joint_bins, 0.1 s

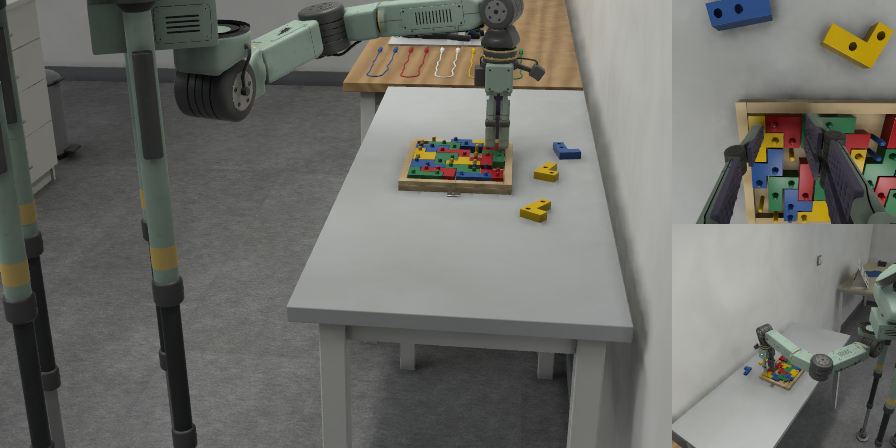R joints -51 95 81 90 85 98 -17, 776 53 53, 0 -1 -100, -39 -92 1, 46. Torso joints 570. Base. Camera 44 -1704 662, 21 90 -39, 97 -23 -2

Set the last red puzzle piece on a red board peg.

128 128 128 128 128 128 128 122 128 128 128 128
